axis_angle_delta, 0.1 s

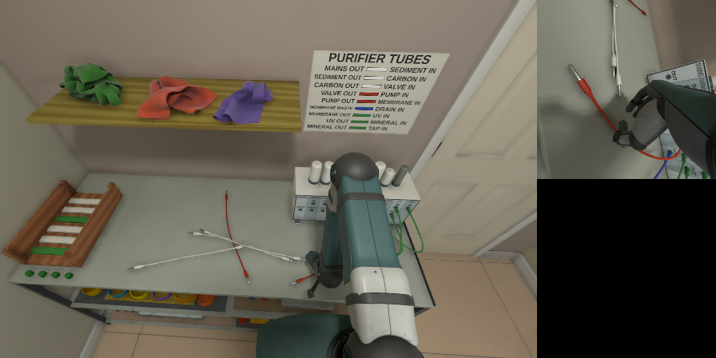R 403 -9 846, 7 -36 -93, 88 47 -12, 11, tips 18 29 107, 17 65 108, 6 44 74. Base. Head 2 48. Camera 19 176 1794, 67 2 -74, 4 -100 0

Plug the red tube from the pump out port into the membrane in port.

position: -3.3 3.2 -1.2; rotation: 0.75 -0.14 -0.65 11.8; gripper: 1.1; thumb: 0.0 0.0 0.0; index: 0.0 0.0 0.0; middle: 0.0 0.0 0.0
base: 0.0 0.0 0.0
